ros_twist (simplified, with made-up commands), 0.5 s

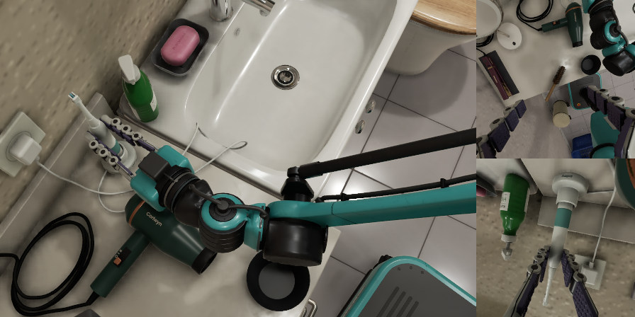R 847 162 134, 98 0 -18, 0 100 1, 24. L 495 344 326, 0 0 -100, 0 -100 0, 116. Camera 483 253 827, 23 -26 -94, -78 -62 -2

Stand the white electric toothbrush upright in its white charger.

right_twist: {linear: {x: 0.002, y: 0.000, z: -0.002}, angular: {x: 0.00, y: 0.00, z: 0.00}}
right_gripper: {position: 0.054}
left_twist: {linear: {x: 0.001, y: 0.000, z: 0.000}, angular: {x: 0.00, y: 0.00, z: 0.00}}
left_gripper: {position: 0.116}
